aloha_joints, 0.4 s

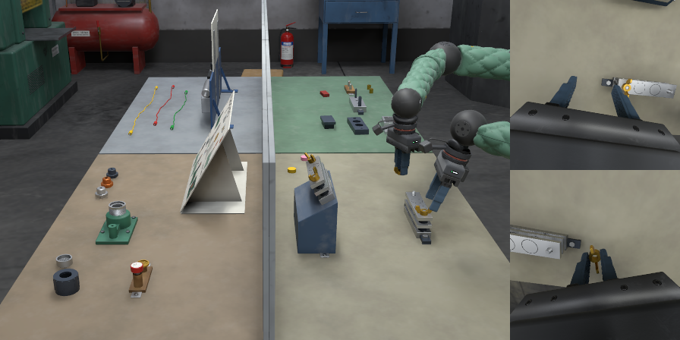R joints 96 9 -95 81 -84 86 45, 811 175 986, 0 0 -100, 46 -89 0, 20. L joints 88 72 -82 108 -100 80 34, 774 486 1026, 33 -1 -95, -4 -100 -1, 65. Torso joints 631. Camera 1111 2035 1730, 7 -92 -38, -100 -7 -1
[1.544, 1.257, -1.439, 1.889, -1.747, 1.397, 0.594, 0.59, 1.669, 0.160, -1.665, 1.420, -1.469, 1.498, 0.779, 0.18, 0.631]

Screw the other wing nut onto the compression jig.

[1.524, 1.329, -1.432, 1.934, -1.924, 1.322, 0.835, 0.59, 1.683, 0.033, -1.667, 1.347, -1.450, 1.492, 1.024, 0.08, 0.630]
